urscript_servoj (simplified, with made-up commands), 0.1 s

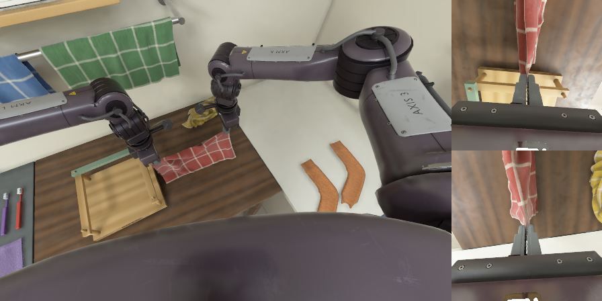R joints 90 16 -109 75 -72 5 46, 533 -68 936, 0 0 -100, 97 24 0, 2. L joints 87 46 -105 107 -74 -7 80, 438 191 935, 1 0 -100, -94 -34 -1, 2. Torso joints 812. Base. Head -8 60. Camera 123 -8 1506, 49 -7 -87, -14 -99 0
right: servoj([1.5763, 0.2750, -1.8960, 1.3174, -1.2541, 0.0792, 0.8084])
right: rq_move(250)
left: servoj([1.5265, 0.8049, -1.8286, 1.8657, -1.2938, -0.1243, 1.3994])
left: rq_move(250)
set_torso([0.812])
set_base([0.000, 0.000, 0.0000])
set_head([-0.1384, 1.0489])

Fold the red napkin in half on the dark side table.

right: servoj([1.6327, 0.3246, -1.9299, 1.4306, -1.2400, 0.0991, 0.8399])
right: rq_move(248)
left: servoj([1.6022, 0.8093, -1.8879, 1.9415, -1.2826, -0.0930, 1.4671])
left: rq_move(248)
set_torso([0.813])
set_base([0.000, 0.000, -0.0001])
